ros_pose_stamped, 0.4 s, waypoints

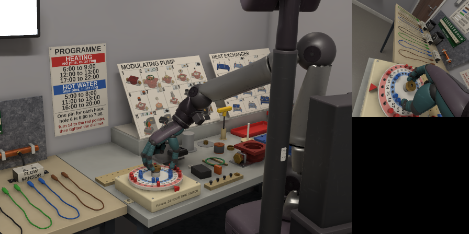R 284 313 87, 0 0 -100, 18 98 1, 49, tips 15 18 124, 24 78 125, 8 85 126, -10 40 66, -21 39 60. Base. Camera -822 704 585, 89 -35 -28, -36 -93 1
pose: {position: {x: 0.2843, y: 0.3128, z: 0.0871}, orientation: {x: 0.088, y: 0.996, z: 0.003, w: 0.002}}
gripper: {position: 0.0486}
thumb: {thumb_x: 0.0154, thumb_y: 0.0180, thumb_z: 0.1241}
index: {index_x: 0.0239, index_y: 0.0779, index_z: 0.1252}
middle: {middle_x: 0.0079, middle_y: 0.0852, middle_z: 0.1261}
ring: {ring_x: -0.0098, ring_y: 0.0401, ring_z: 0.0665}
little: {little_x: -0.0208, little_y: 0.0389, little_z: 0.0595}
base: {forward: 0.0000, left: 0.0000, turn_left: 0.000}

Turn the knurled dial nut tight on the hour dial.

pose: {position: {x: 0.3202, y: 0.3390, z: 0.0856}, orientation: {x: 0.092, y: 0.996, z: 0.000, w: 0.002}}
gripper: {position: 0.0423}
thumb: {thumb_x: 0.0151, thumb_y: 0.0177, thumb_z: 0.1241}
index: {index_x: 0.0237, index_y: 0.0749, index_z: 0.1254}
middle: {middle_x: 0.0063, middle_y: 0.0755, middle_z: 0.1252}
ring: {ring_x: -0.0099, ring_y: 0.0409, ring_z: 0.0660}
little: {little_x: -0.0213, little_y: 0.0388, little_z: 0.0595}
base: {forward: 0.0003, left: -0.0003, turn_left: -0.002}
